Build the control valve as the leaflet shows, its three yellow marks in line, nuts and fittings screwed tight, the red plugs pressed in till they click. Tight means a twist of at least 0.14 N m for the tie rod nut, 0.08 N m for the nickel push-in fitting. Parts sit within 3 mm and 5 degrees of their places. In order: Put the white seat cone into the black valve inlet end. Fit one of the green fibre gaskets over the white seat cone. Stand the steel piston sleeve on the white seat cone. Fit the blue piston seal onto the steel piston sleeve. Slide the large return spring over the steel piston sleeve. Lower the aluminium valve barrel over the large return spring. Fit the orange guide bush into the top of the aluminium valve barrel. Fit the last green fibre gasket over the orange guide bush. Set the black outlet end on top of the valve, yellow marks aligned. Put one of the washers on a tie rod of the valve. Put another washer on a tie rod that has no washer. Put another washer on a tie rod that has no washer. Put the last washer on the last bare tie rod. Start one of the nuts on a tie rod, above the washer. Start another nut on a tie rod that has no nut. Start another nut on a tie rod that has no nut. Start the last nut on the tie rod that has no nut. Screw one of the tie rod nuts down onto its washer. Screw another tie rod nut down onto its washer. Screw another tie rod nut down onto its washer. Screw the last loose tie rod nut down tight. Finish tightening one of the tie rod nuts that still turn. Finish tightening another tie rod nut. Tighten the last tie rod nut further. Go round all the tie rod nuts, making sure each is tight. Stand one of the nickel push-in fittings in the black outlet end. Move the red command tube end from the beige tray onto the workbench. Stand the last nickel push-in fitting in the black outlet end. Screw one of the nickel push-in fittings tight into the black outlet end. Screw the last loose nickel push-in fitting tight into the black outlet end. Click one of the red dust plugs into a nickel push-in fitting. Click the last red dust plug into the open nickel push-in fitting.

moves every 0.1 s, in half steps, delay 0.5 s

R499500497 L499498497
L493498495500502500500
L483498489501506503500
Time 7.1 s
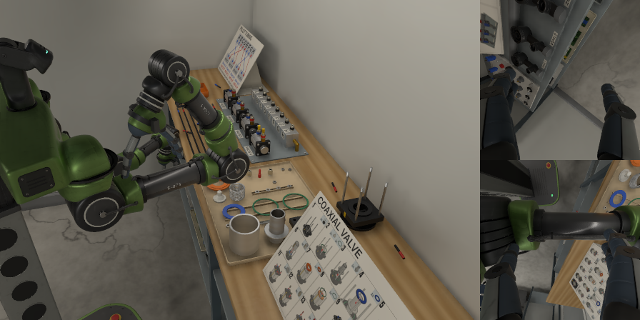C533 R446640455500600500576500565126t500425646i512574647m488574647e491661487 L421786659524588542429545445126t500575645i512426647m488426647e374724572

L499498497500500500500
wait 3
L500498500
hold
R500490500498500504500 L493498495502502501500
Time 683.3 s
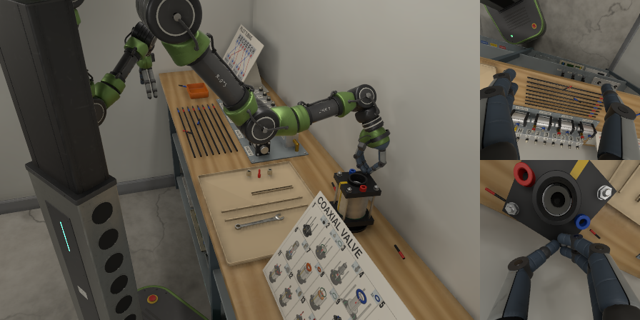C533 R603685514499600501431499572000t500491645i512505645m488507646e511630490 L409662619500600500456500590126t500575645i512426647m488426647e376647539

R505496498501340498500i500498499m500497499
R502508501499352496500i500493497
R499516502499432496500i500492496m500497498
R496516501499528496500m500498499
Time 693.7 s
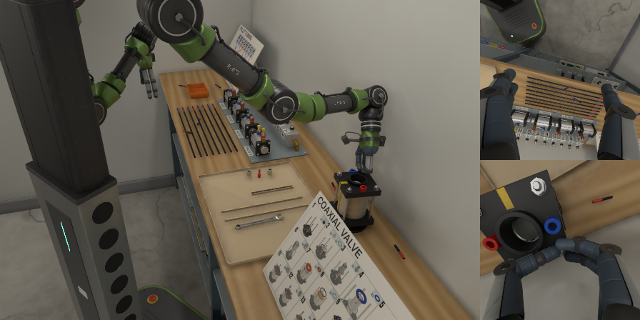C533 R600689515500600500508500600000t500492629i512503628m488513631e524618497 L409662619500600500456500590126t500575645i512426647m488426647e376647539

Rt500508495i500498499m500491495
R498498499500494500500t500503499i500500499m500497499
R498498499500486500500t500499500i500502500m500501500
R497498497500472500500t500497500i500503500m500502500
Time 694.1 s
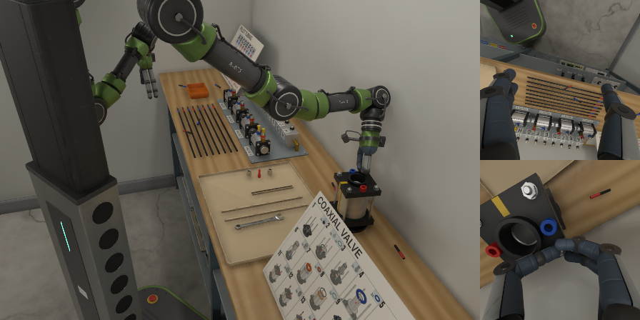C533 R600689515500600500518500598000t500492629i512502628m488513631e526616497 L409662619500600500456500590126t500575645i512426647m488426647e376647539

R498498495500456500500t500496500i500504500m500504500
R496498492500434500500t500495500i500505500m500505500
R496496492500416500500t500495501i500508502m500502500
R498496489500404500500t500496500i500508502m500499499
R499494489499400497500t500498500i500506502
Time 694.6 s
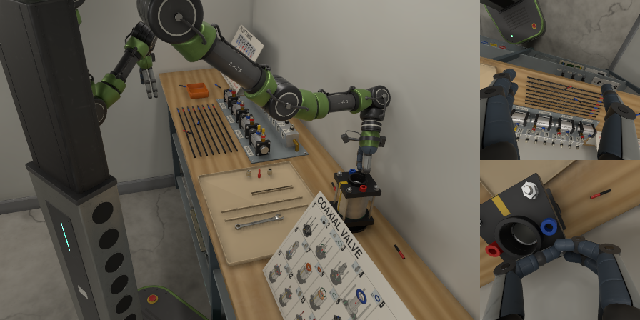C533 R600689515500600500516500599000t500492629i512502627m488513631e525616497 L409662619500600500456500590126t500575645i512426647m488426647e376647539

R501496492499398497500t500499500i500504502
R501500496499402497500
R501502498499426497500m500499500
hold
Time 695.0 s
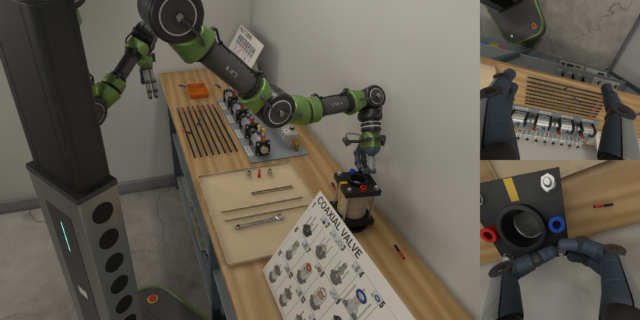C533 R600689514499600501487499599008t500487629i512507628m488517631e520622496 L409662619500600500456500590126t500575645i512426647m488426647e376647539

hold
R497500497500494500500
hold
hold
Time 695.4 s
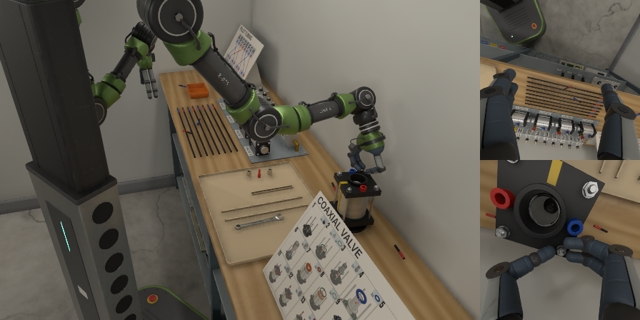C533 R601688513499600500438499578013t500485629i512514630m488515631e511630491 L409662619500600500456500590126t500575645i512426647m488426647e376647539

Ri500501501
hold
hold
Rt500505500i500495500m500495500
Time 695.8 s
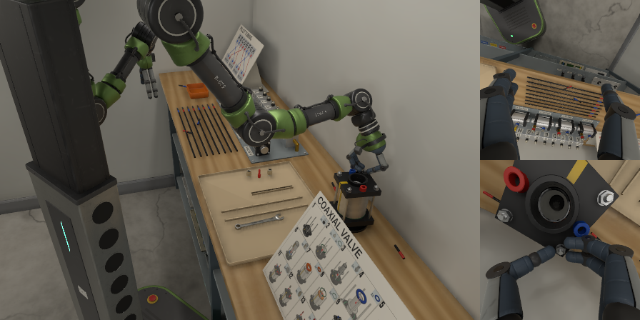C533 R601688514500600500424500565013t500485629i512514630m488515631e508632490 L409662619500600500456500590126t500575645i512426647m488426647e376647539

R494502498
Rt500505500i500495500m500495500
Rt500505500i500495500m500500499
Rt500505500i500495500
Ri500495500m500501499
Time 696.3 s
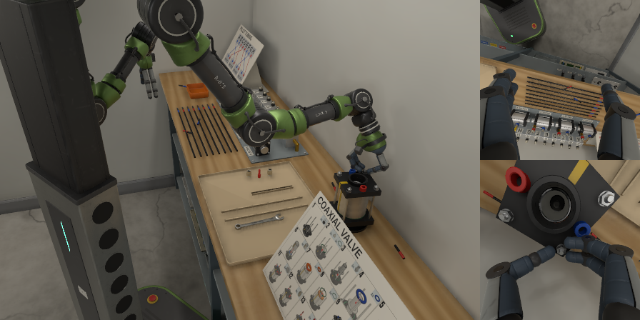C533 R601688513500600500424500565013t500485629i512514631m488514631e509632490 L409662619500600500456500590126t500575645i512426647m488426647e376647539

R497502497500508500500t500503498i500499499m500496499
R496502499500520500500t500508493i500495496m500490495
R494502500500530500500t500514488i500491493m500485492
R496500501500538500500t500516486i500491494m500483490
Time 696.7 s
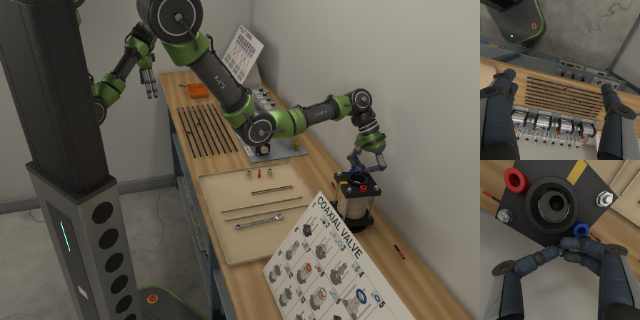C533 R601688514500600500424500565003t500490629i512509630m488512631e508632490 L409662619500600500456500590126t500575645i512426647m488426647e376647539

R494500500500542500500t500516487i500492495
R494500500500544500500
R496500501500544500500
R495500502500542500500
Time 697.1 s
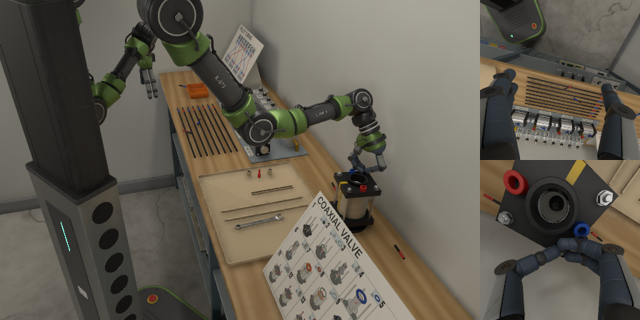C533 R601688513500600500427500569000t500493629i512505628m488513631e509632490 L409662619500600500456500590126t500575645i512426647m488426647e376647539

R495500502500536500500
hold
hold
hold
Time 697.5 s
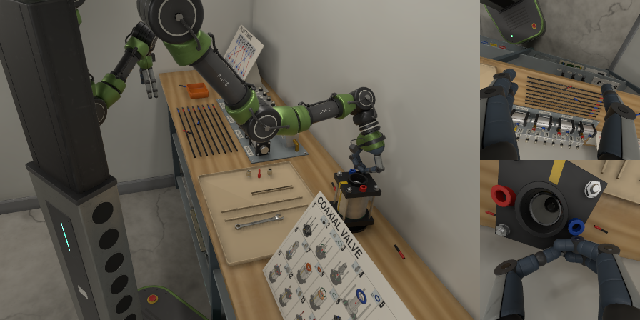C533 R601688513500600500441500581000t500493629i512501626m488514631e512630492 L409662619500600500456500590126t500575645i512426647m488426647e376647539

hold
hold
R496498501500522500500
R496498501500544500500
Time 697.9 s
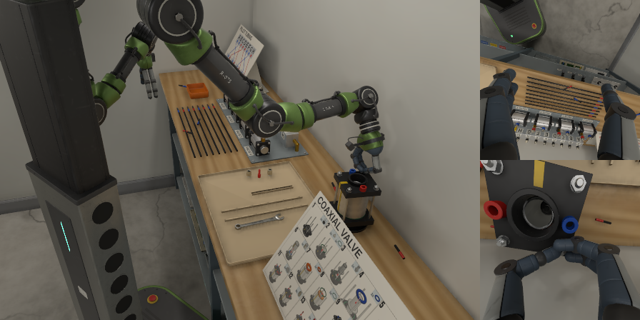C533 R601688514500600500459500591000t500493629i512500626m488514631e515627493 L409662619500600500456500590126t500575645i512426647m488426647e376647539

R495498502500562500500
R496500505498566499500
R497500503498550499500t500514490i500496498m500483491
R497500501498530499500t500516488i500494497m500482490
R497500501500514500500
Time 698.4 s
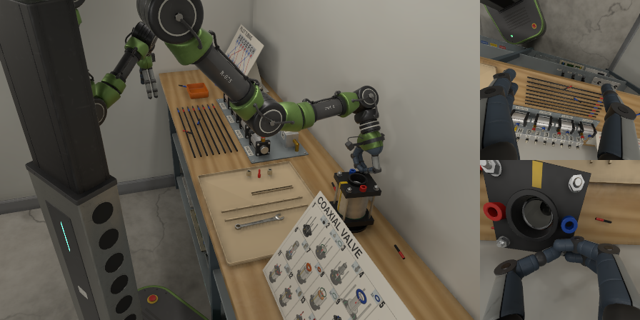C533 R601688514500600500462500592000t500493629i512500626m488514631e515626494 L409662619500600500456500590126t500575645i512426647m488426647e376647539

Ri500494496
Rm500481490
hold
R498500499500502500500
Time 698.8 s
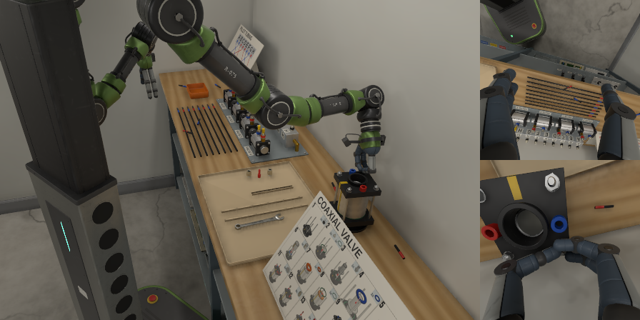C533 R600688514500600500492500600000t500493629i512500627m488514631e521621496 L409662619500600500456500590126t500575645i512426647m488426647e376647539

R497500501500512500500
R496498501500524500500
R497500501500534500500
R497500501500536500500
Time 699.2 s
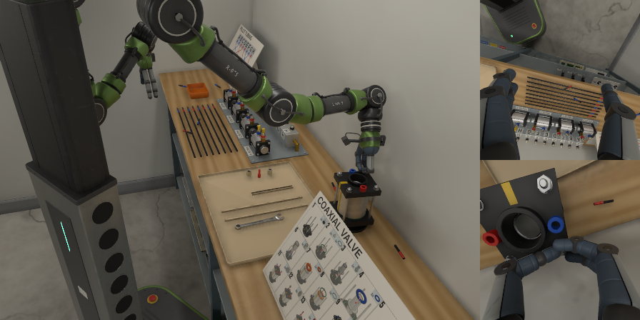C533 R600688514500600500499500600000t500493629i512500627m488514631e522620496 L409662619500600500456500590126t500575645i512426647m488426647e376647539

R497500501500528500500t500514490i500496497m500482491
Rt500516488i500495496m500481489
hold
hold
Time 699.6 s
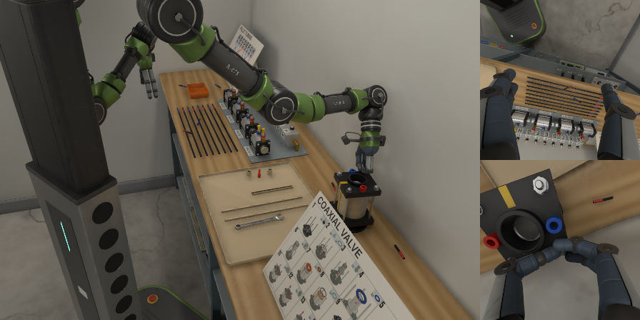C533 R600688514500600500506500600000t500493629i512500627m488514631e523619497 L409662619500600500456500590126t500575645i512426647m488426647e376647539

hold
hold
R498500499500494500500t500508494i500497498m500490495
R496500499500486500500t500500499i500499500m500499500
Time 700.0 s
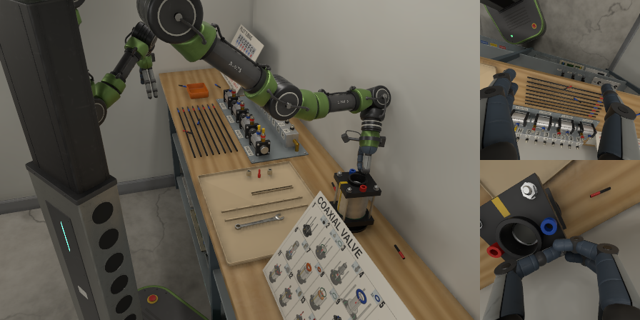C533 R600688515500600500520500598000t500493629i512500627m488514631e526616497 L409662619500600500456500590126t500575645i512426647m488426647e376647539

R497498497500472500500t500498500i500502500m500501500
R496498494500456500500t500497500i500503500m500503500
R496496492500434500500t500496500i500504500m500505500
R497496490500416500500t500494501i500510502
R499494489500404500500i500511503m500501500
R502494488498398499500m500497500
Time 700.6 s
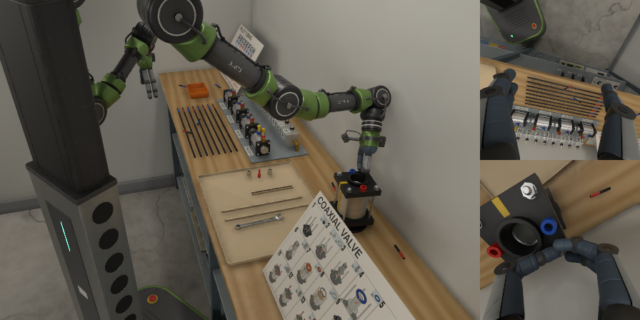C533 R600688515500600500519500598000t500493629i512500627m488513631e526616497 L409662619500600500456500590126t500575645i512426647m488426647e376647539

R503496492499396497500t500498500
R501500496499402497500i500503501
R501502498501428498500
R499500497501458498500
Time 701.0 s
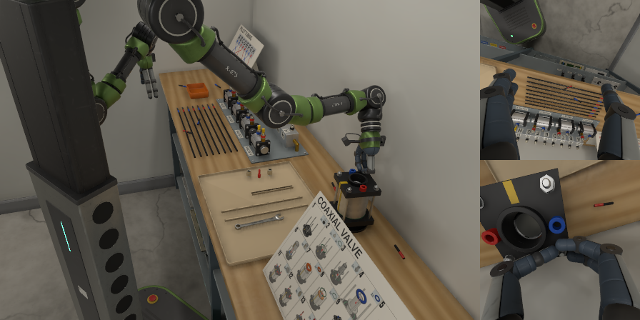C533 R600689514500600501489499599006t500488629i512504627m488517631e520622496 L409662619500600500456500590126t500575645i512426647m488426647e376647539

hold
hold
Ri500501501
hold
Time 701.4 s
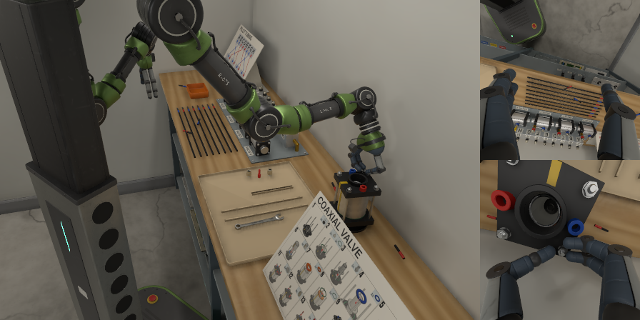C533 R601688513499600500440499580012t500485629i512513630m488515631e511630491 L409662619500600500456500590126t500575645i512426647m488426647e376647539

R496502499500500500500
hold
Ri500501501
hold
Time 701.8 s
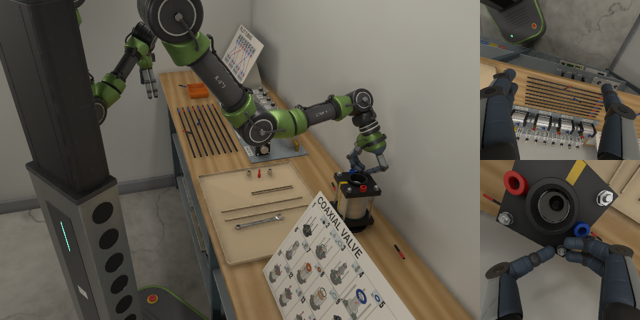C533 R601688513500600500426500567013t500485629i512514630m488514631e509632490 L409662619500600500456500590126t500575645i512426647m488426647e376647539

hold
R494502498500504500500
R494502500500508500500
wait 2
Ri500502502
R496500501
Ri500503502
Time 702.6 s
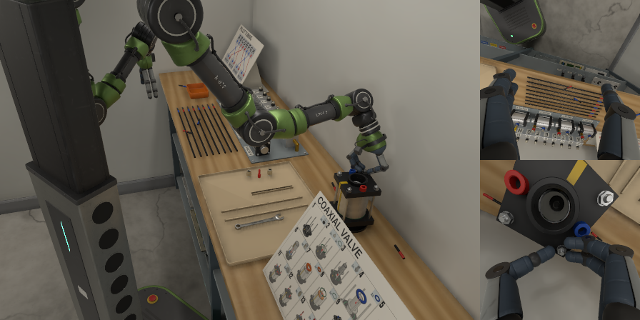C533 R601688513500600500426500567013t500485629i512514630m488514631e509632490 L409662619500600500456500590126t500575645i512426647m488426647e376647539

hold
Rt500504500i500497501m500495499
Rt500505500i500496500
Ri500495500m500495500
Rt500505500i500495500m500500499
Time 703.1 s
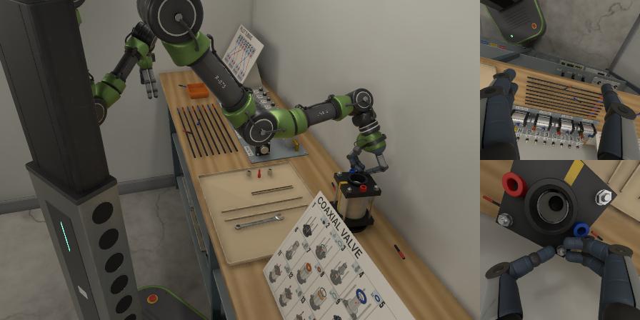C533 R601688513500600500427500569012t500485629i512513630m488514631e509632490 L409662619500600500456500590126t500575645i512426647m488426647e376647539

Rt500505500i500495500m500501500
Rt500505500i500495500
R499500497500502500500t500502498i500498499m500497499
R496500499500514500500t500508493i500495496m500490495
R496500501500528500500t500514488i500491493m500485492
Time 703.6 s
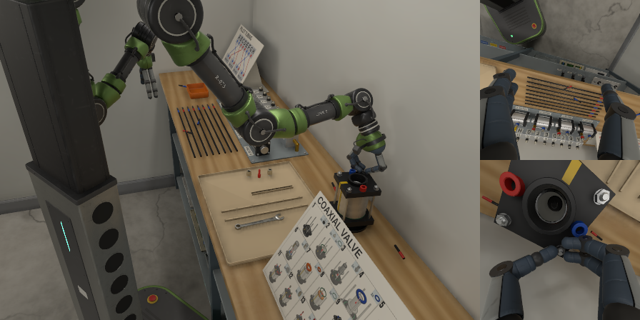C533 R601688514500600500428500569005t500489629i512510630m488511631e509632490 L409662619500600500456500590126t500575645i512426647m488426647e376647539

R496500501501540498500t500516487i500491493m500483490
R495498502501544498500t500513491i500494497m500485493
R495498502498534499500t500509494i500499500m500488494
hold
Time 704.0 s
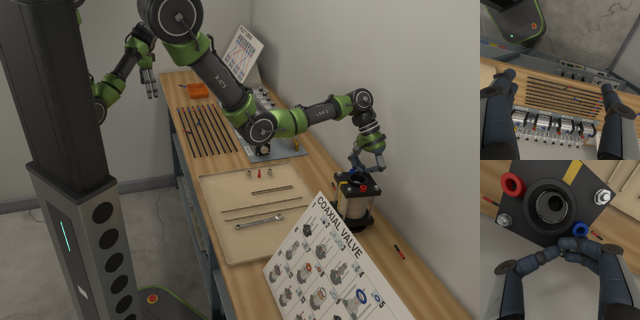C533 R601688513500600500428500569000t500492630i512506631m488513631e509631490 L409662619500600500456500590126t500575645i512426647m488426647e376647539

Rt500508495m500489495
Rt500507495i500501500m500490495
Rt500508495i500500499m500489495
Rt500510494i500498499m500488494
